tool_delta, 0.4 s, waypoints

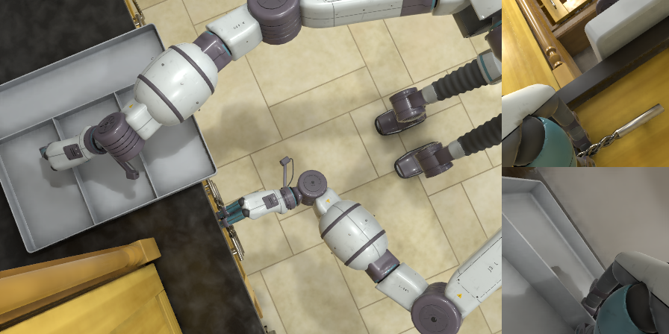R -456 1266 177, -36 89 29, -89 -23 -39, 0, tips 22 52 150, 30 68 153, 6 71 153. L -72 1408 6, -80 50 -34, 46 87 19, 0, tips 22 -51 152, 29 -71 154, 5 -72 154. Camera 2196, 0 99 10, 100 0 0

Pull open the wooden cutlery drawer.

R498491498510500495500t503523489i499481492m500492496 L500503489500500500500t504471486i500522491m501510496
